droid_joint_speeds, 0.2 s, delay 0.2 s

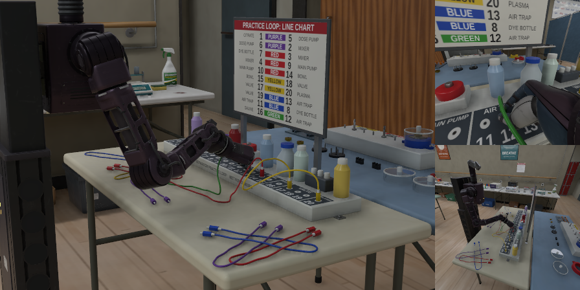R joints 14 13 -29 100 -10 -55 87, 554 -51 60, 44 52 -74, 81 -59 7, 0, tips 14 31 104, 13 49 105, 5 38 52, -9 36 47, -18 35 43. Torso joints 647. Base. Camera -384 -1550 526, 48 85 -22, 87 -49 0

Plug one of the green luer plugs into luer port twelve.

[-0.03, 0.01, 0.01, 0.02, -0.01, 0.02, 0.00, 0.99, 0.000, 0.000, 0.000, 0.001, 0.000, -0.005, 0.000, 0.000, 0.000, 0.000, 0.000, 0.000, 0.000, 0.000, 0.000, 0.000, 0.000, 0.000, 0.00]
